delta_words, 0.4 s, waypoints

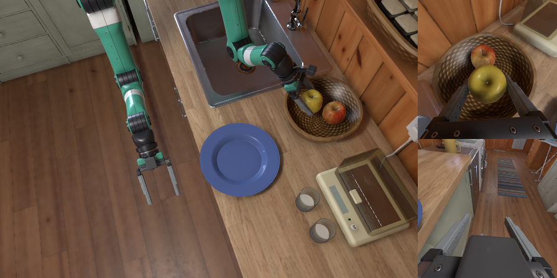R -204 989 296, 27 54 -80, -95 0 -31, 80. L 297 952 606, 61 76 -23, -35 0 -93, 72. Base. Camera 1940, -5 89 45, 100 6 0

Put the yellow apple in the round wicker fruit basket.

L down 42 away 1 tipaway 1 tipleft 2 close 6 B500500500
